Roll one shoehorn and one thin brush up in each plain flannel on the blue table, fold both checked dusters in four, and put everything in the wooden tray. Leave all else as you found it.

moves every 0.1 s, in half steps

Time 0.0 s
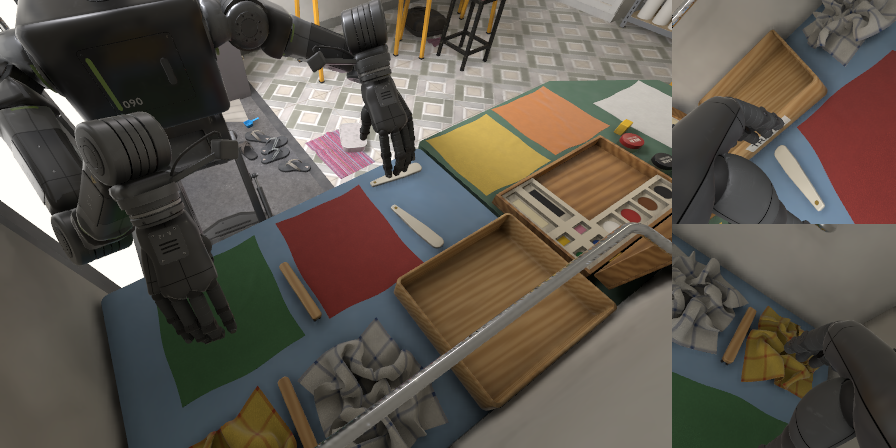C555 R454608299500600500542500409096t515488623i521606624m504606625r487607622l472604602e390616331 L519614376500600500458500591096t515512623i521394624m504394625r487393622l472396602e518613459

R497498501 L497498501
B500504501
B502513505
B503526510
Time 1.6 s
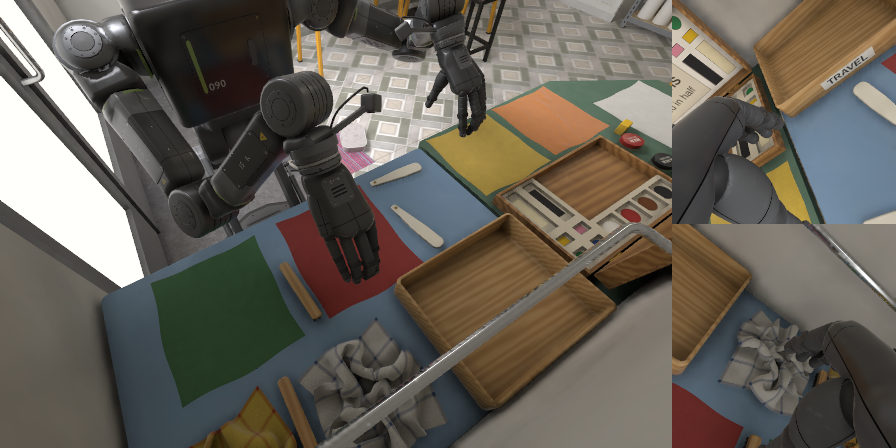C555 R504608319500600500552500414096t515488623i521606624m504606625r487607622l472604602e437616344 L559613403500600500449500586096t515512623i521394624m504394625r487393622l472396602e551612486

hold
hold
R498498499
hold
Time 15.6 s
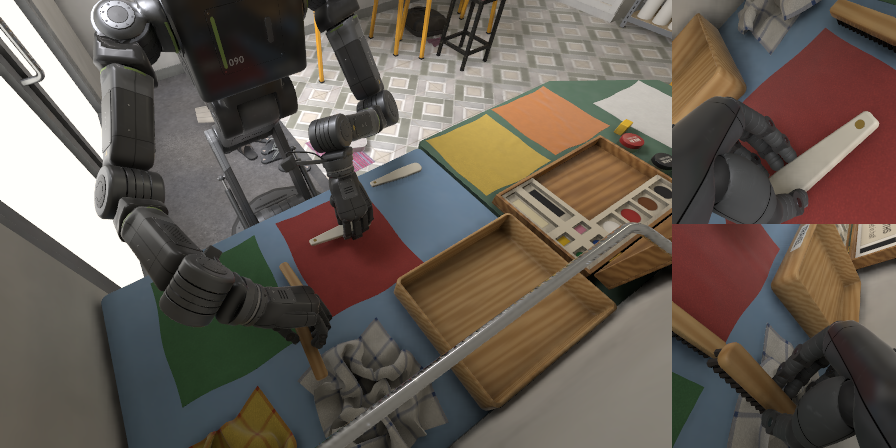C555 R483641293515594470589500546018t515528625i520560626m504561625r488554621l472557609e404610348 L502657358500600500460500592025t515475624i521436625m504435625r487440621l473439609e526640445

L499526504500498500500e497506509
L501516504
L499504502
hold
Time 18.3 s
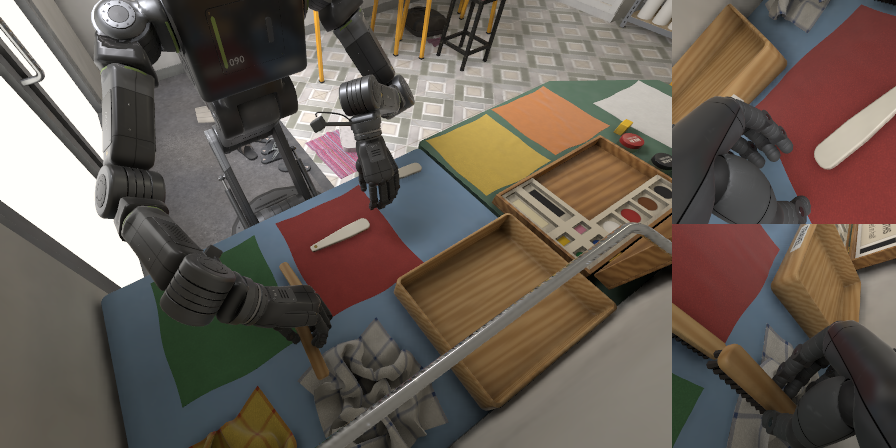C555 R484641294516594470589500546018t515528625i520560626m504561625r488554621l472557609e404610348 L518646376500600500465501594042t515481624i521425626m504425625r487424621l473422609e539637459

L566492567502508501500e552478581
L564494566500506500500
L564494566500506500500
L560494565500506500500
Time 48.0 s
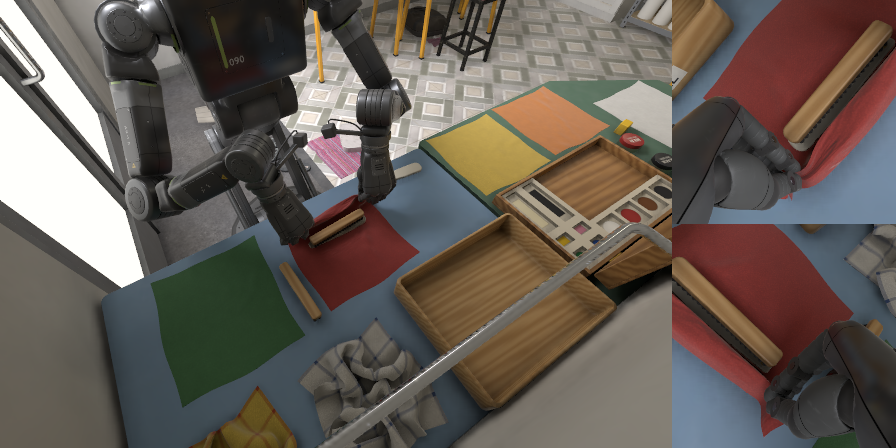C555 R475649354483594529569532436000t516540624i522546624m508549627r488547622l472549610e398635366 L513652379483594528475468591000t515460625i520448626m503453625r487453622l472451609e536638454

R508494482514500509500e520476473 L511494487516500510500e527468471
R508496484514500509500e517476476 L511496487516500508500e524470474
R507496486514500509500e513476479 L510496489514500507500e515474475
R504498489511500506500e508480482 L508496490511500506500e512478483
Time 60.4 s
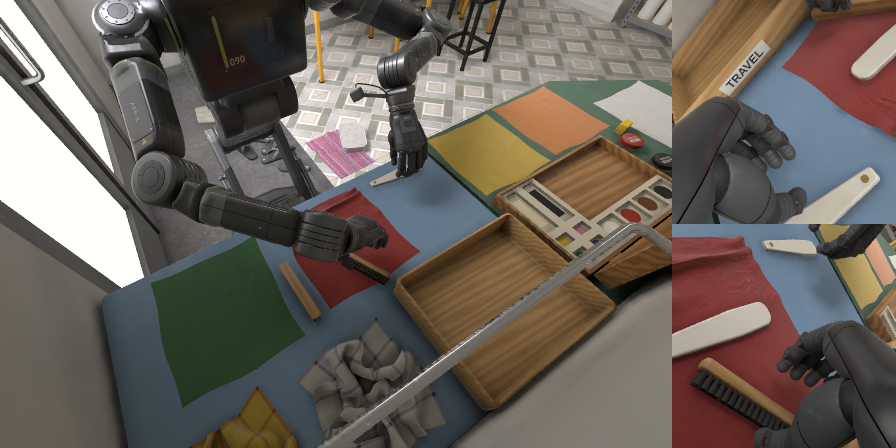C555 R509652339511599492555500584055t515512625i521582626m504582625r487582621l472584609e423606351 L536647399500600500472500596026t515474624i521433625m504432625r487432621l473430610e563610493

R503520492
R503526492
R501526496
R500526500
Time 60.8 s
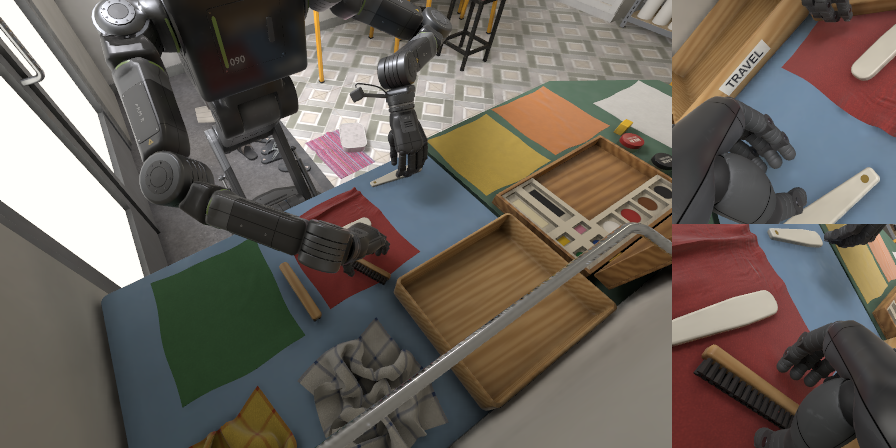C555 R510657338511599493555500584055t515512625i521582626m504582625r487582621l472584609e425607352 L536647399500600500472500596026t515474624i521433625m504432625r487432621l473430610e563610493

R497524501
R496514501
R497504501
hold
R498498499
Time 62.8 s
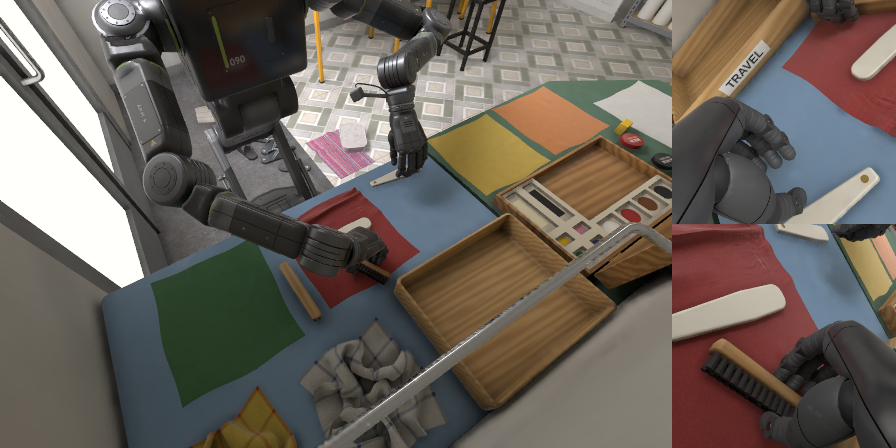C555 R510660338511599493555500584026t515526625i521568625m504567625r488568621l472565609e426609353 L536647399500600500472500596026t515474624i521433625m504432625r487432621l473430610e563610493

Rt500503500i500496500m500498500r500496500l500495500
Rt499500500i500496501m500501500r500496500l501496500
Rt500504499i501500500m500498499r500495500l501501500
Rt500509498i500498499m500497499
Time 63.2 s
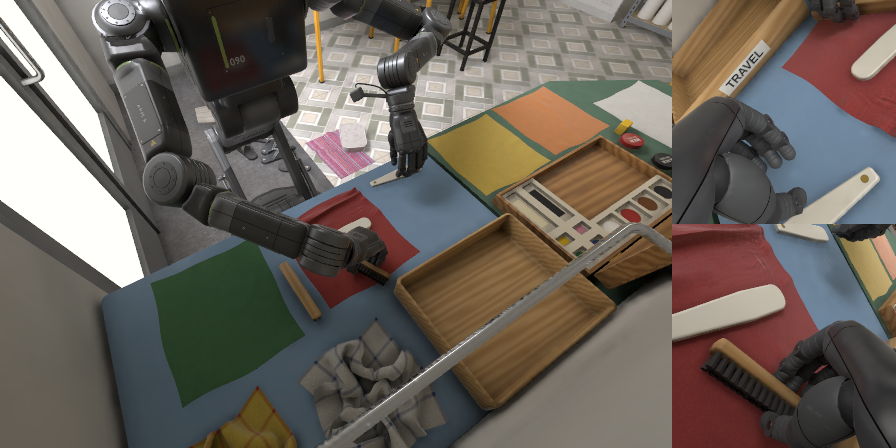C555 R510660338511599493555500584024t515526625i521565626m504566626r488564621l472560609e426609353 L536647399500600500472500596026t515474624i521433625m504432625r487432621l473430610e563610493

Rt501514496i500496498m500496499r500499500
Rr500499500
Ri500494498m500496499l500499500
Rt500511497i500493498
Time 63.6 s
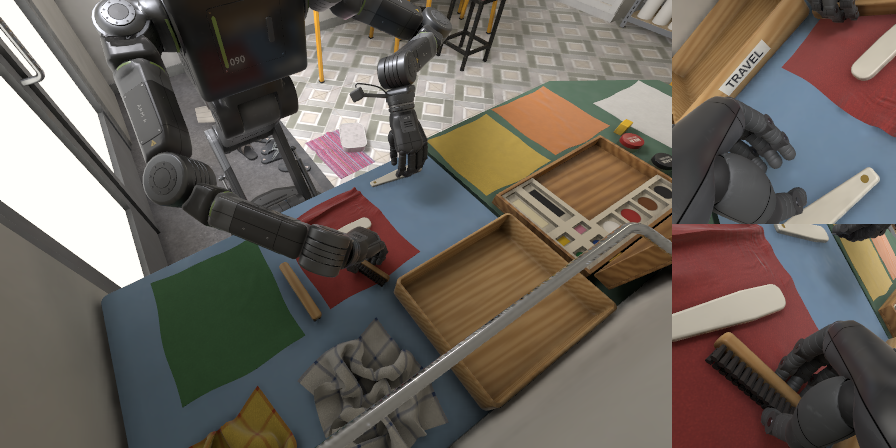C555 R510660338511599492555500584022t516529624i521567625m504565625r487564622l473563609e426609353 L536647399500600500472500596026t515474624i521433625m504432625r487432621l473430610e563610493

Rr500498499
hold
hold
R497472503500504500500
R496452507500510500500e478486484
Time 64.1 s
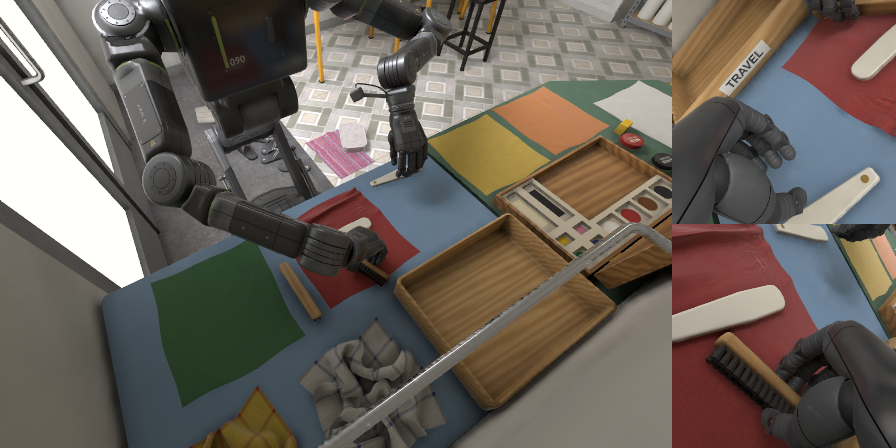C555 R510659338511599492555500583022t516529624i521566625m504565625r487563621l473562609e425609353 L536647399500600500472500596026t515474624i521433625m504432625r487432621l473430610e563610493

R495454509500518500500
R494476513500524500500
R494488513501530498500
R494492513501532498500
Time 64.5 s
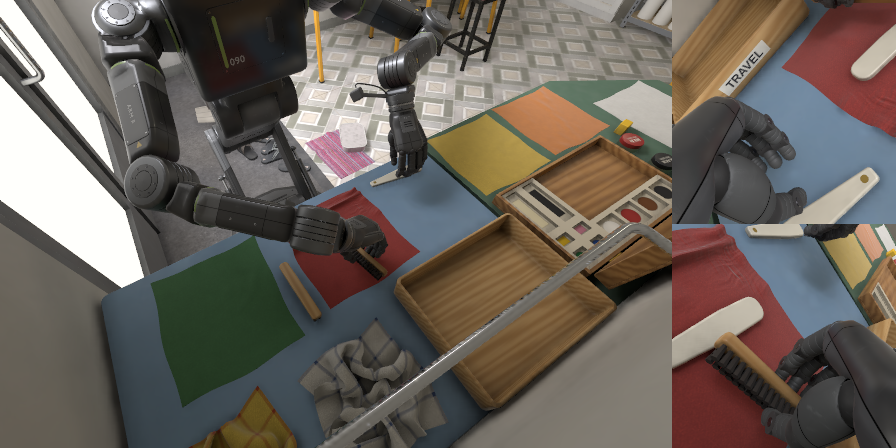C555 R509653339510599491566500575022t516529624i521566625m504565625r487563621l473562609e418609350 L536647399500600500472500596026t515474624i521433625m504432625r487432621l473430610e563610493

R494492513500534500500t499511497
R493492514500536500500
R493494514500538500500
R493494514500538500500
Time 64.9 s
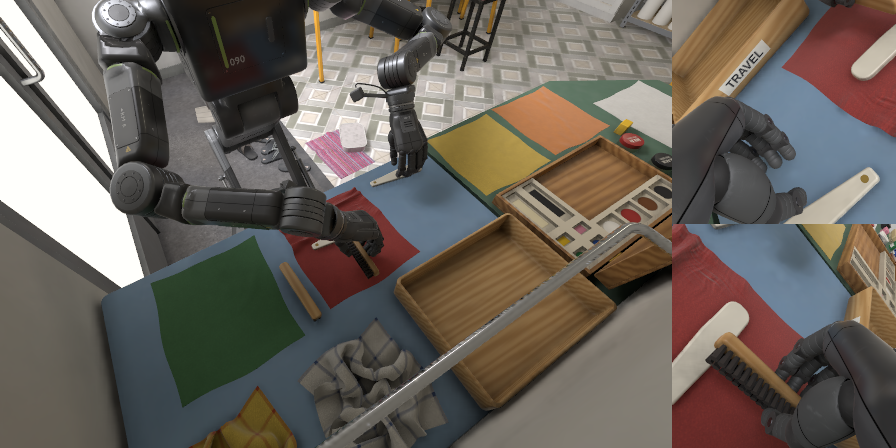C555 R508652342508599488583500556022t516529624i521566625m504565625r487563621l473562609e411611349 L536647399500600500472500596026t515474624i521433625m504432625r487432621l473430610e563610493

R494494513501540498500
R494496513501540498500
R493496514500540500500
R493494514500540500500
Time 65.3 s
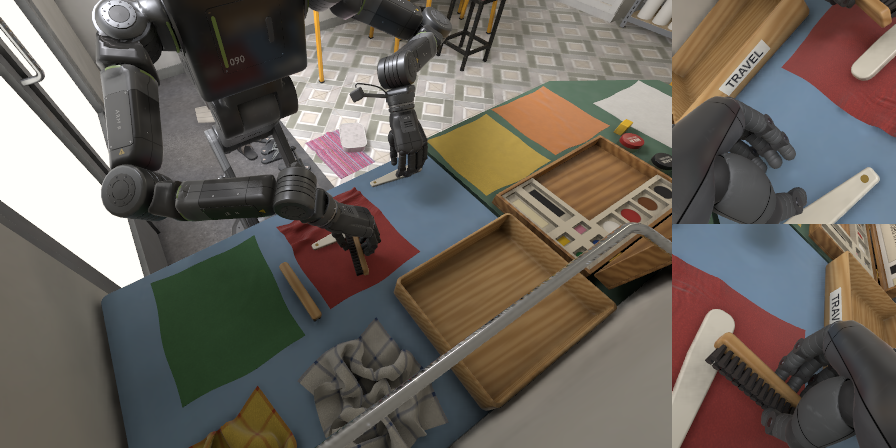C555 R507651344505599487595500531022t516529624i521566625m504565625r487563621l473562609e406613350 L536647399500600500472500596026t515474624i521433625m504432625r487432621l473430610e563610493

R493496514500540500500t498510497m501495498
R493498514500540500500
R493498514500538500500
R493498514500538500500e502510505
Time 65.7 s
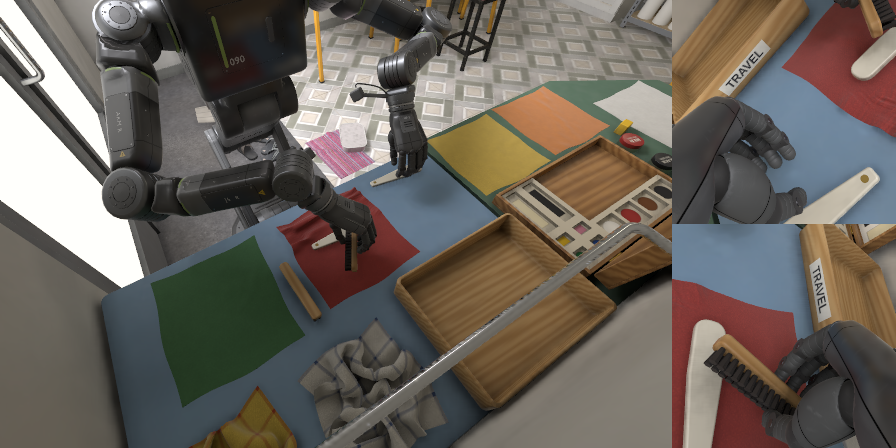C555 R505651348500599486600500499022t515528624i521565625m504564625r487563621l473562609e404616351 L536647399500600500472500596026t515474624i521433625m504432625r487432621l473430610e564610493

R494498513500538500500
R494498513500538500500
R494498513500536500500
R492500512500536500500
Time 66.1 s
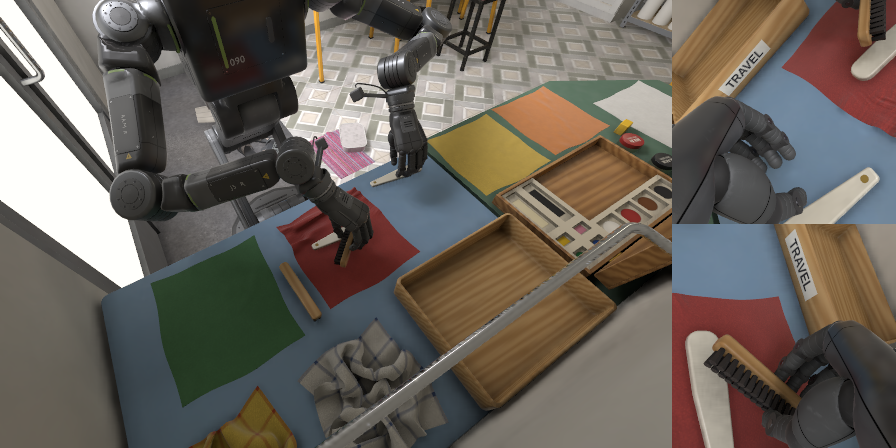C555 R504651350497599486597500476022t515528624i521565625m504564625r487563621l473562609e406619353 L536647399500600500472500596026t515474624i521433625m504432625r487432621l473430610e564610493

R492500512500536500500
R493500514500536500500
R493502514500538500500
R492502512500538500500
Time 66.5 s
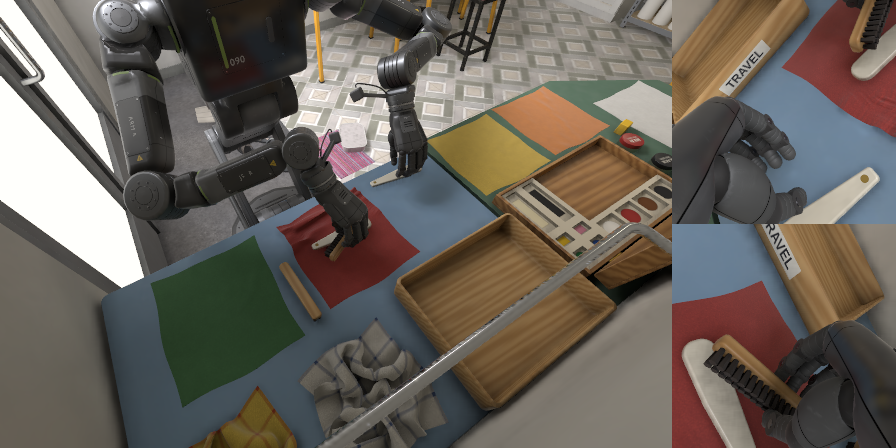C555 R503652353493599488586500448022t515528624i521565625m504564625r487563621l473562609e410622356 L536647399500600500472500596026t515474624i521433625m504432625r487432621l473430610e564610493

R492502512500536500500
R492504512500536500500
R492504512500536500500t500511498m500496499r501498499
R492504512500536500500e526508515
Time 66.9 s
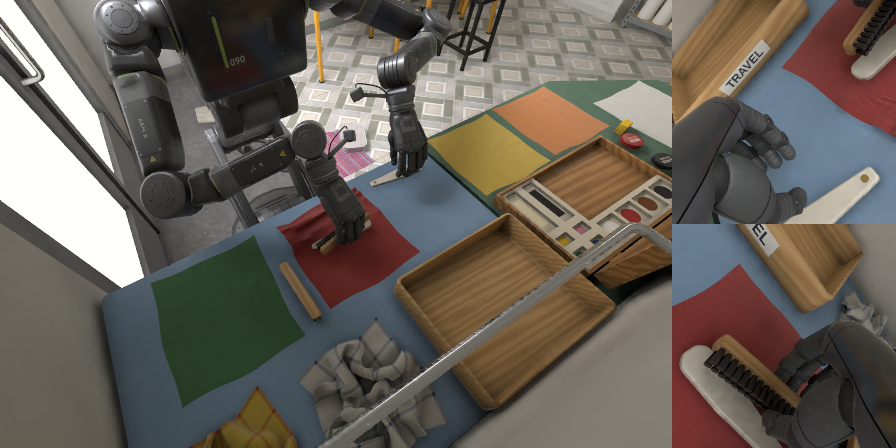C555 R501653355490599491569500427022t515528624i521565625m504564625r487563621l473562609e414626360 L536647399500600500472500596026t515474624i521433625m504432625r487432621l473430610e564610493

R494504513500534500500
R492504510499530502500
R495504509499522502500 L498498499
R496502505500516500500
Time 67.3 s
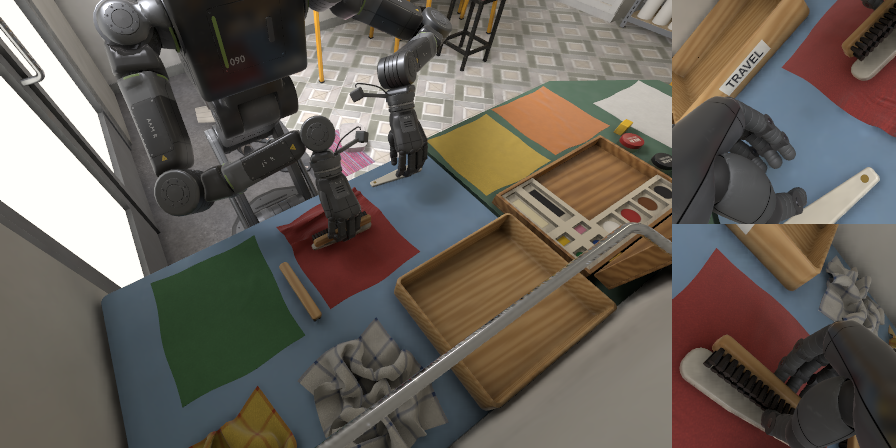C555 R500654357488599493552500414022t515528625i521565625m504564625r488563621l473562609e419627363 L536647399500600500472500596026t515474624i521433625m504432625r487432621l473430610e564610493

R497500503500508500500
R496498501500504500500
hold
hold
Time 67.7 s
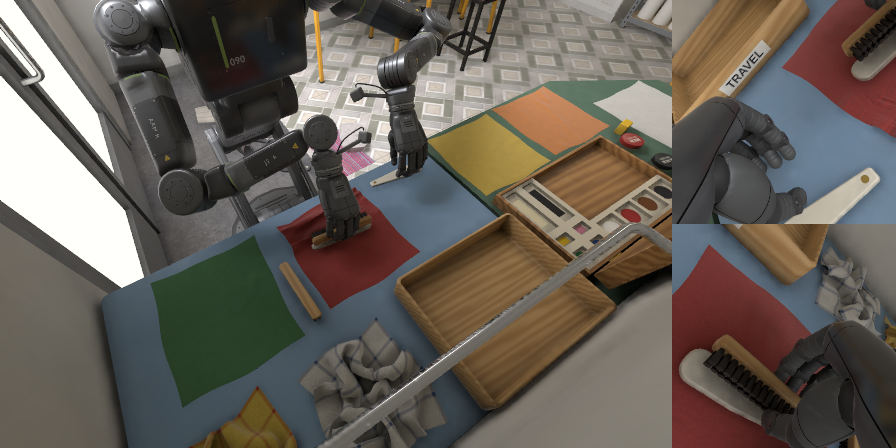C555 R500654358488599493548500412022t515528625i521565625m504564625r488563621l473562609e420628364 L536647399500600500472500596026t515474624i521433625m504432625r487432621l473430610e564610493

R499502502500494500500
R498508506500490500500
R498510506500490500500
R499510504500494500500
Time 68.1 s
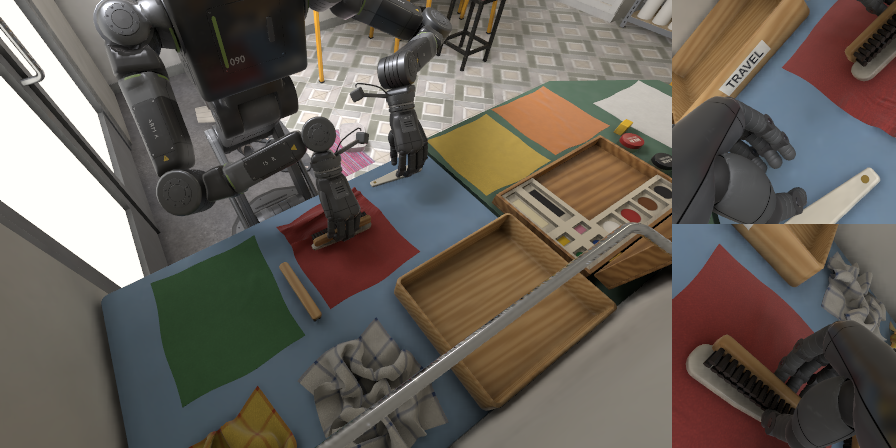C555 R500656358488599493552500415022t515528625i521565625m504564625r488563621l473562609e418628364 L536647399500600500472500596026t515474624i521433625m504432625r487432621l473430610e564610493

R499510502
R497510501
Rt501512497r500499500
hold
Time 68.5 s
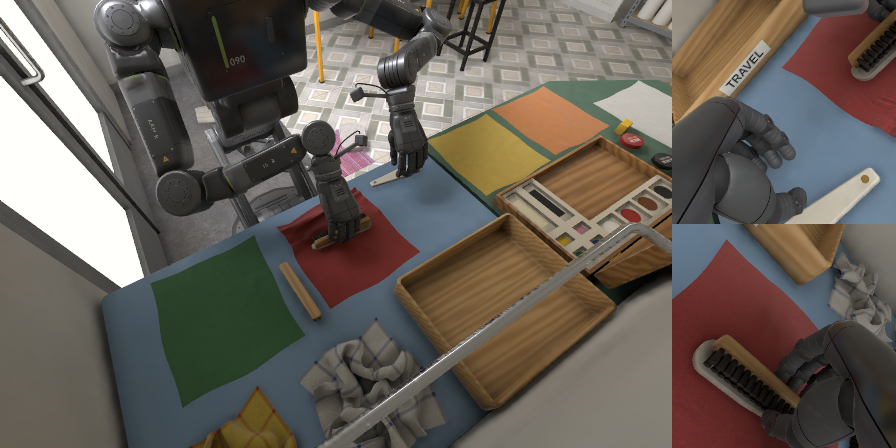C555 R500658359488599493553500415022t516528625i521565625m504564625r488563621l473562609e418629364 L536647399500600500472500596026t515474624i521433625m504432625r487432621l473430610e564610493

R498498499
hold
hold
Rt500506498i500497499m500498499r500499500
Rt499500500i500499500m500499500r500501500
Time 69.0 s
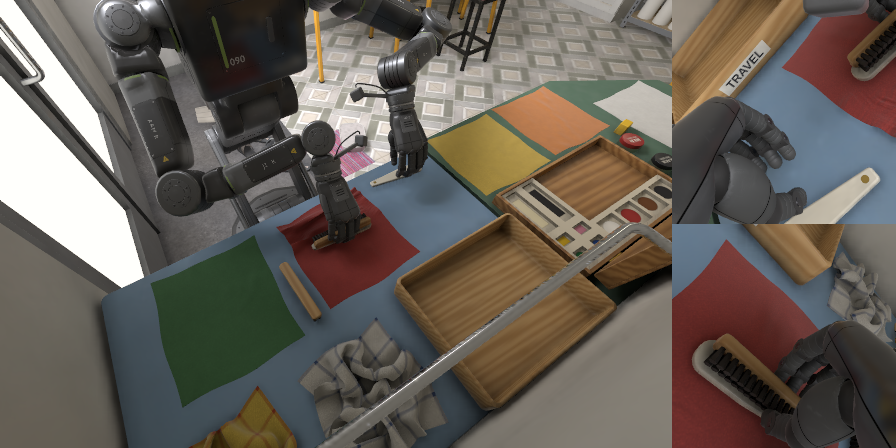C555 R500658359488599493553500415022t516528625i521565625m504564625r488563621l473562609e418629364 L536647399500600500472500596026t515474624i521433625m504432625r487432621l473430610e564610493

Rt500499500i500501500m500501500l500501500
Rt500499500i500502500m500502500r500502500l500502500
Rt500498500i500503500m500503500r500503500l500503500
Rt500497500i500503500m500503500r500503500l500504500
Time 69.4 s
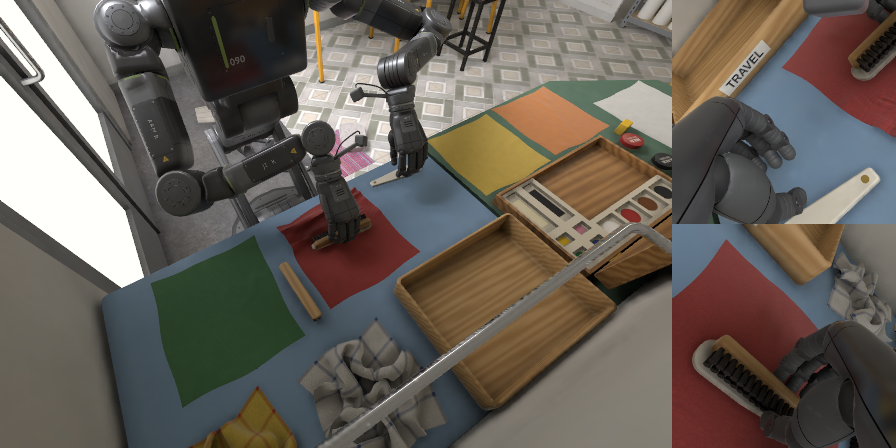C555 R500658359488599493553500415026t516526625i521568625m504566625r488565621l473563609e418629364 L536647399500600500472500596026t515474624i521433625m504432625r487432621l473430610e564610493

Rt500492500i500508500m500508500r500509500l500511500
Rt500494500i500506500r500508500l500512500
Ri500504500
Rt499499500
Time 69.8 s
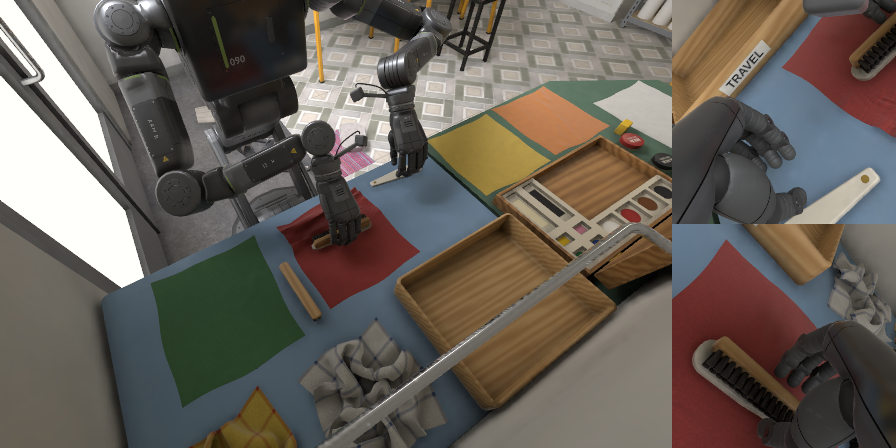C555 R500658359488599493553500415040t516520625i521574625m504574625r488574621l473575609e418629364 L536647399500600500472500596026t515474624i521433625m504432625r487432621l473430610e564610493

Rr500501500
hold
R497488501
R497468501501500498500
R494456500501498496500
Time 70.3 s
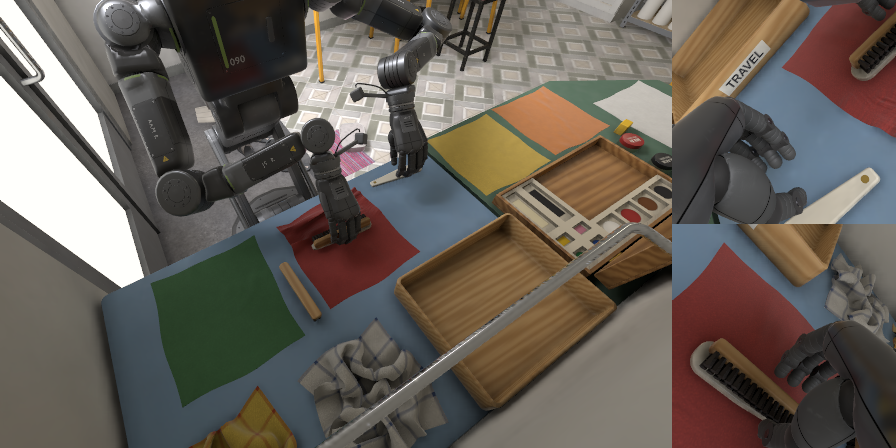C555 R500655359488599493553500415040t515519625i521574625m504574625r488575621l473576609e418628364 L536647399500600500472500596026t515474624i521433625m504432625r487432621l473430610e564610493

R485460499503498497500
R467472504504494495500 L488500498
R444482508504488493500e440502484 L471504492
R428490511504484493500e419504485 L451510488
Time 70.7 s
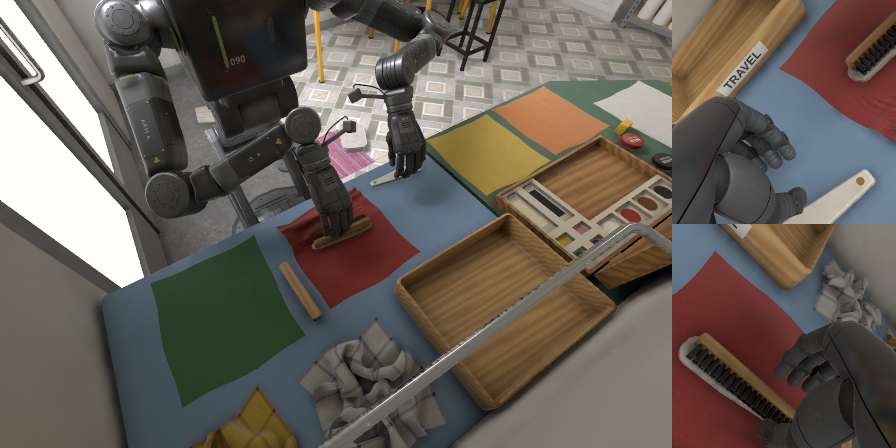C555 R494649360493600495557500418040t515519625i521574625m504574625r488575621l473576609e412628361 L534648398500600500472500596026t515474624i521433625m504432625r487432621l473430610e563612491

R423494514506484494500e411504488 L436514482
R428500518506484494500 L428516482
R435510518504484495500 L426518481
R443518518504486495500 L430518482e469542447
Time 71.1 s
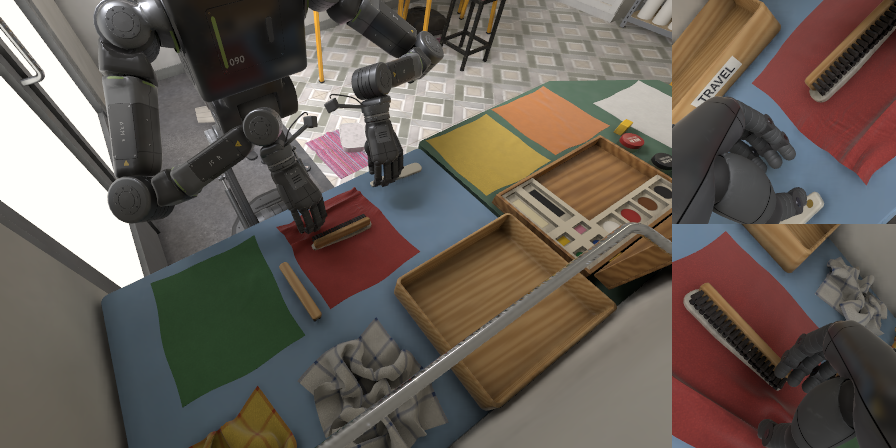C555 R480649363498600497567500425040t515519625i521574625m504574625r488575621l473576609e393629360 L520651394500600500472500596026t515474624i521433625m504432625r487432621l473430610e558622481

R447524518503488497500 L436516482
R456524517503490497500 L448512486
R468520512503494499500 L459510490
R480512508503496499500 L475506493
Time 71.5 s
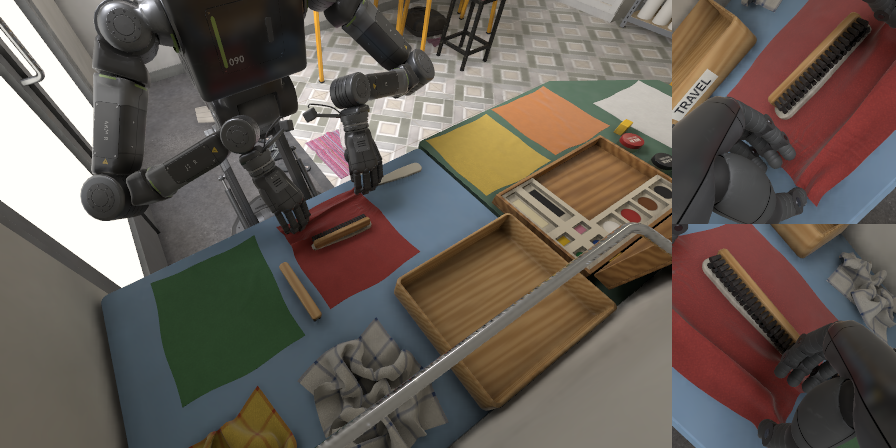C555 R471654366500600499572500430040t515519625i521574625m504574625r488575621l473576609e380629362 L509654391500600500472500596026t515474624i521433625m504432625r487432621l473430610e552628472

L489502496
hold
hold
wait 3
R501500498
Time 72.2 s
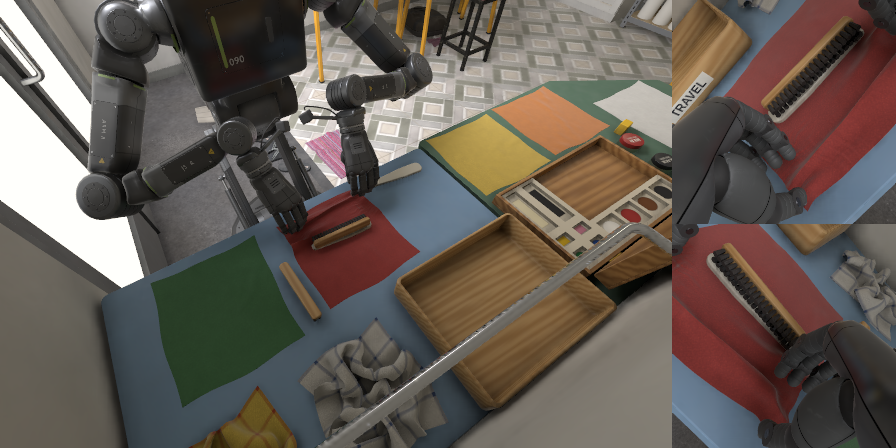C555 R470655366500600500572500431040t515519625i521574625m504574625r488575621l473576609e378629362 L507655390500600500472500596026t515474624i521433625m504432625r487432621l473430610e551629471

L502500501
hold
hold
hold
R496502499t500506500i500496500m500495500r500495500l500494500 L499502502t500499500i500501500m500501500r500501500l500501500
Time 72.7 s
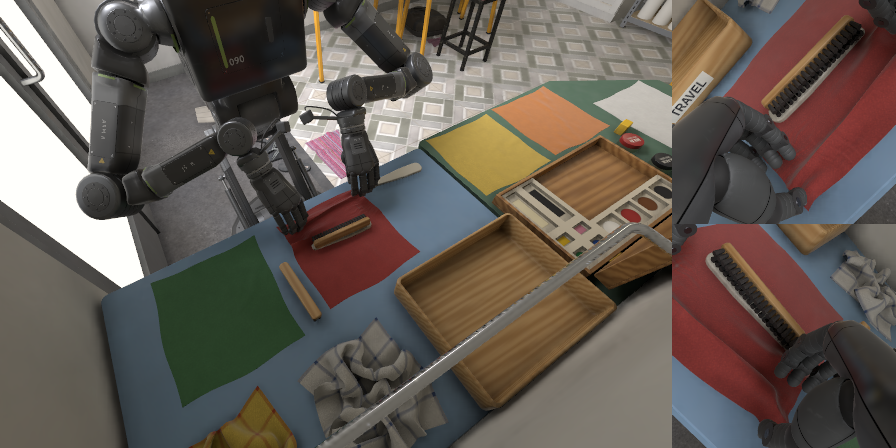C555 R470655366500600500572500431040t515519625i521574625m504574625r488575621l473576609e378629362 L508655390500600500472500596026t515474624i521433625m504432625r487432621l473430610e551629471

R493504496 L501504503502500501500
R492508493t500506500i500496500m500495500r500495500 L501508503
R492510493501500503500t500504500i500496500m500495500r500496500l500497500 L502510501r500501500
R493512496i500496500m500497500 L501514503
